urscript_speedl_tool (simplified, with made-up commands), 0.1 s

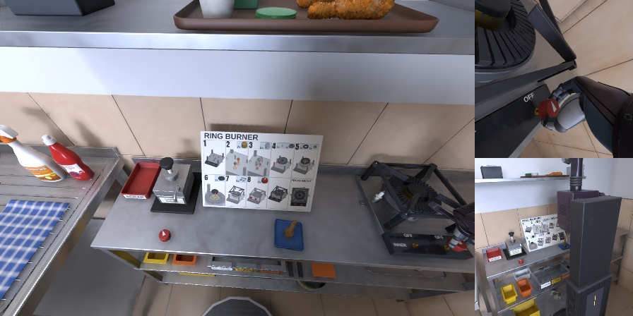R 679 601 192, 6 97 -24, 96 0 27, 31, tips 13 17 104, 20 61 105, 5 61 105, -9 36 47, -18 35 43. Base. Camera 678, 0 74 67, 100 0 0

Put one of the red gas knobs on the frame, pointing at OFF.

speedl(in_tool([0.000, 0.000, 0.000, 0.00, 0.00, 0.00]), a=5)
rq_move(204)
set_thumb([0.000, 0.000, 0.000])
set_index([0.000, 0.000, 0.000])
set_middle([0.000, 0.000, 0.000])
set_ring([0.000, 0.000, 0.000])
set_little([0.000, 0.000, 0.000])
set_base([0.000, 0.000, 0.00])
